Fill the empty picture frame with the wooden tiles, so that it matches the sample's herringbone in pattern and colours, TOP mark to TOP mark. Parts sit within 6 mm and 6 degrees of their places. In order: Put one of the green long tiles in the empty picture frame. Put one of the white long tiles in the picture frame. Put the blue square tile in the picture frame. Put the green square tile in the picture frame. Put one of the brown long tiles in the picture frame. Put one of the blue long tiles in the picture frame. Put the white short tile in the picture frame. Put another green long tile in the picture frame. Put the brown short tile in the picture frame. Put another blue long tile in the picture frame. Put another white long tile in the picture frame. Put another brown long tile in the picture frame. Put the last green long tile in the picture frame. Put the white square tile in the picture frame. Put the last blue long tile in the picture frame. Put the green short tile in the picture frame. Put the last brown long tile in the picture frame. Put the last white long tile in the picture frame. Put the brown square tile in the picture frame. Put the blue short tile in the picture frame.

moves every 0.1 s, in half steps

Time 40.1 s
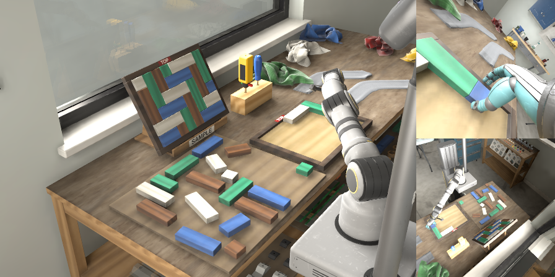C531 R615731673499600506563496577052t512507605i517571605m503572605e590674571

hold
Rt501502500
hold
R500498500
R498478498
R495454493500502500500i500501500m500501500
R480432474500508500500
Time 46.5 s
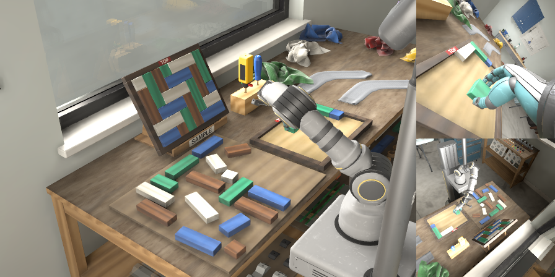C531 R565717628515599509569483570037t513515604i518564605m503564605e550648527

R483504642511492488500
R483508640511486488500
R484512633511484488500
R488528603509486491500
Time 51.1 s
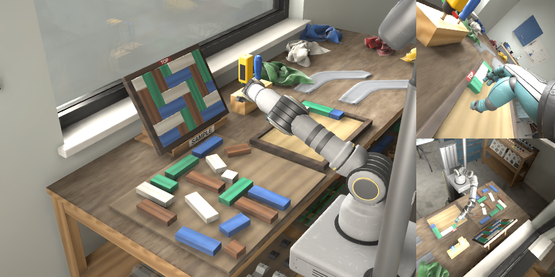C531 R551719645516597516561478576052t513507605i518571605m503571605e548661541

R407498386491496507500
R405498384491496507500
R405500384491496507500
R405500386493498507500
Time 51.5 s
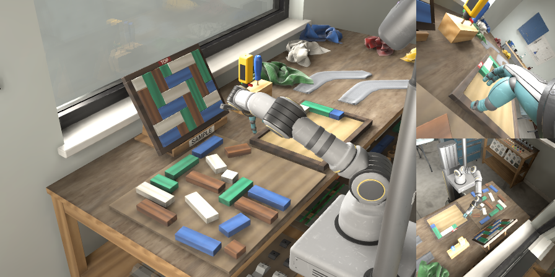C531 R537719627512599512560483578052t513507605i518571605m503571605e544656528

R407500386493498507500
R407500386491498507500
R407498386491498507500
R405498386491496505500
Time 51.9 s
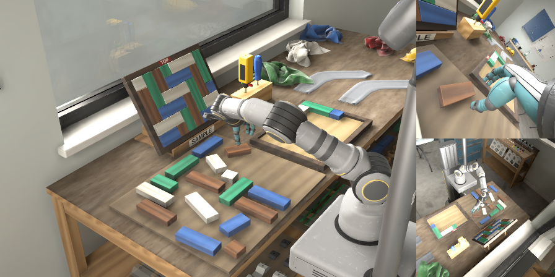C531 R522719608508599509560488579052t513507605i518571605m503571605e543653517

R405498386491496505500
R405500386491496507500
R406500388493498507500
R408500388493498507500
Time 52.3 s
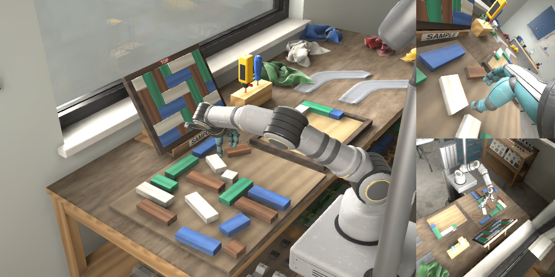C531 R507719590504600505558494581052t513507605i518571605m503571605e542653509

R408506390493498507500
R413514395491496507500
R432530419
R456544445
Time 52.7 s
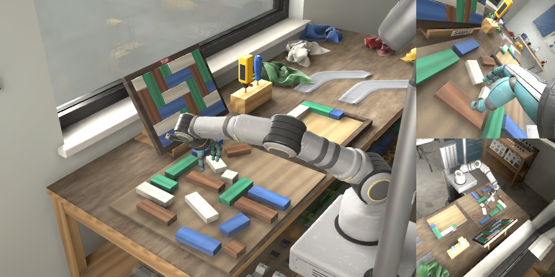C531 R493721574501600501557499582052t513507605i518571605m503571605e541655504

R478538473
R492526489
hold
hold
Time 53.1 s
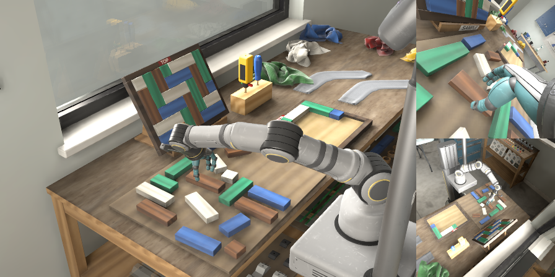C531 R490726570500600500557500582052t513507605i518571605m503571605e539658503

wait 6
R500498502
hold
hold
hold
R506512503
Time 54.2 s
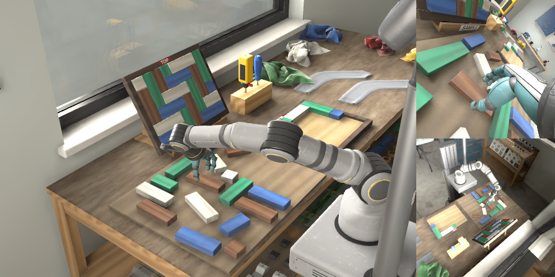C531 R490726570500600500557500582052t513507605i518571605m503571605e539658504

R509524507
R509534505
R507534505t500502500i500498500m500497500
R504526501t500508500i500492500m500492500
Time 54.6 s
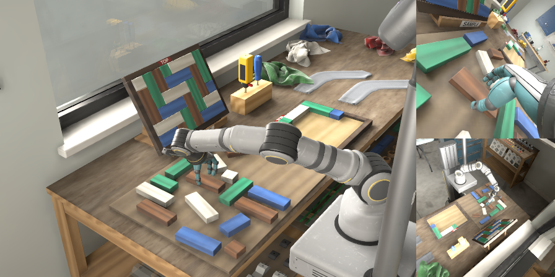C531 R491731571500600500557500582050t513508605i518570605m503570605e539659503

R502516502t500511500i500489500m500489500
Rt500502500i500499500m500499500
Rt500505499i500498499m500499499
Rt501510498i500495499m500498499
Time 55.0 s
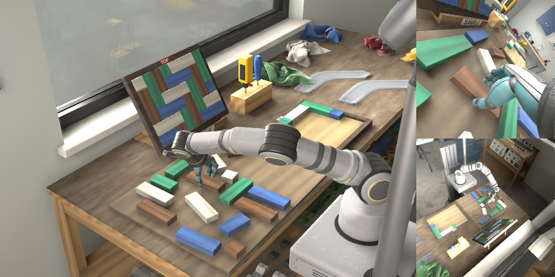C531 R491732571500600500557500582039t513514604i518565605m503565605e538660503

Rt501513498i500492499m500496499
hold
Rt500513498i500490499m500494499
R500496502
R500472502
R505444503
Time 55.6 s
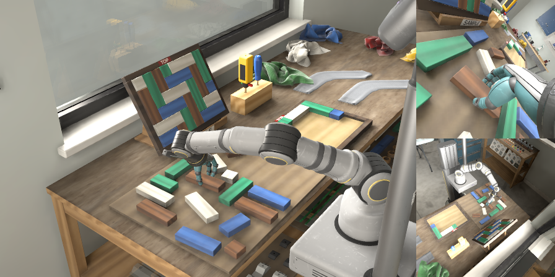C531 R491731571500600500557500582036t513514604i518563605m503564605e538660504

R521416517
R541404535502500500500
R569426563504502497500
R592456582505502495500
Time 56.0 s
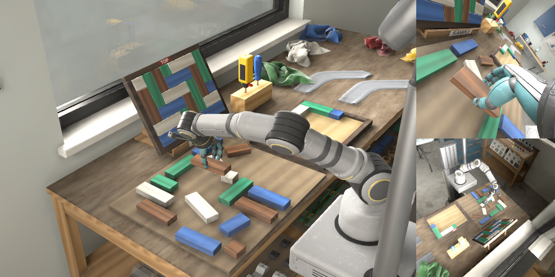C531 R498718577500600501557499582036t512514604i518563605m503564605e543652504

R608482598505502495500
R617494603505502495500
R619498605505502495500
R619498605507502495500
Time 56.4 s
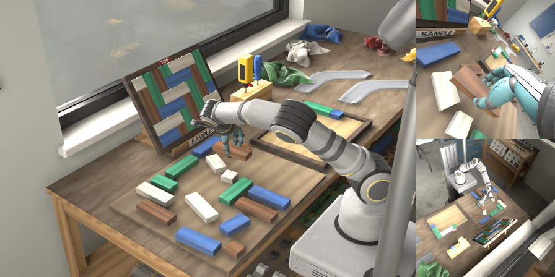C531 R515717593503600504558495581036t512514604i518563605m503564605e546647508

R619500605507502495500e509492533
R619498605507502495500
R619498605507504495500
R619498605507504495500
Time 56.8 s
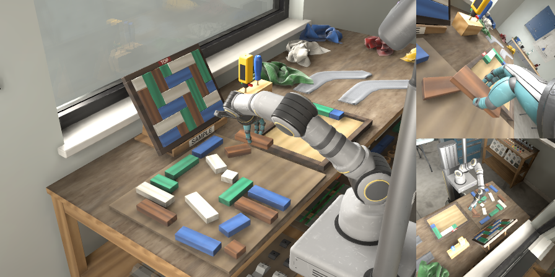C531 R534716609506600508559490580036t512514604i518563605m503564605e548646514

R619500603507502495500
R619500603507502495500t502514497
R617500605507502495500
R617498605507502495500
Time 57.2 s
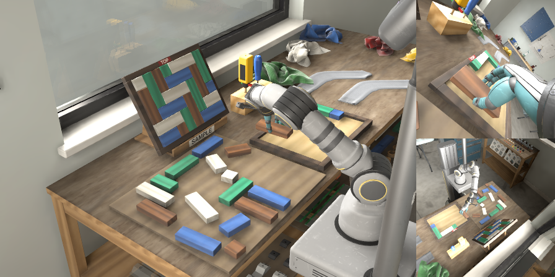C531 R552717625509599511560486579036t513515604i518563606m503564605e549647524

R617500605507502495500
R619500605507502495500
R619500605507502495500
R617500605507502495500
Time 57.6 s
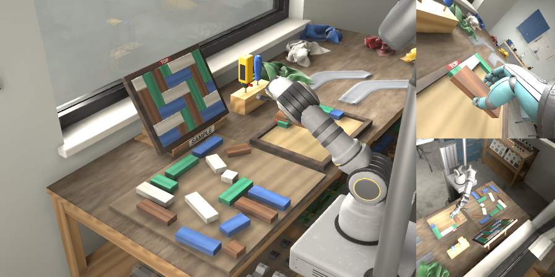C531 R571717642512598514560482578036t513515604i518563606m503564605e553650537

R617498605507502495500
R617500605507502495500
R617500605507502495500
R613506600507502495500
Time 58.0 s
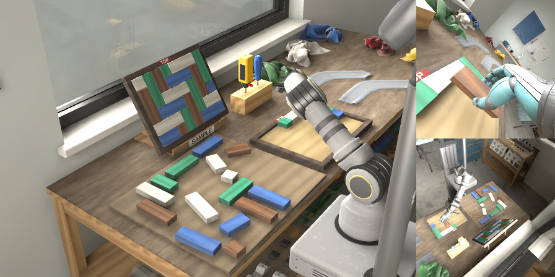C531 R589717658515597517561478576036t513515604i518563606m503564605e561655551

R590524578
R562540554506500497500
R532538530
R514524514
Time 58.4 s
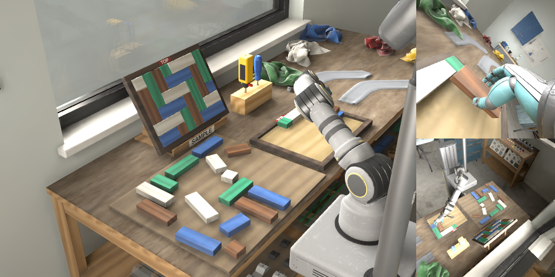C531 R599722667516597519560475576036t513515604i518563606m503564605e569663560

hold
Rt500513498i499491498m501495499
hold
hold
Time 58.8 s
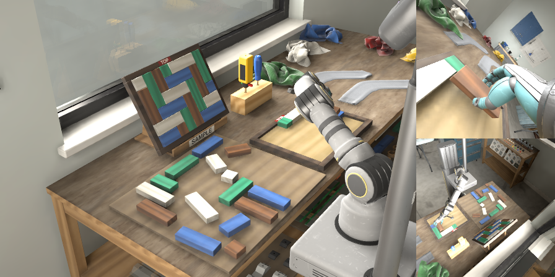C531 R600722667516597520560474575036t513514604i517563605m504563605e569664561

hold
hold
R498498498
hold
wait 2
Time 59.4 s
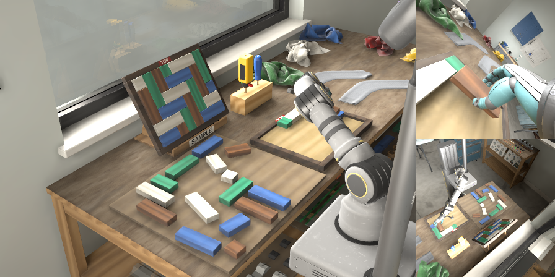C531 R599722667516597520560474575036t513514604i517563605m504563605e569664561

hold
R500516500500500502500
R502530502
R501538504
R497536505500500502500
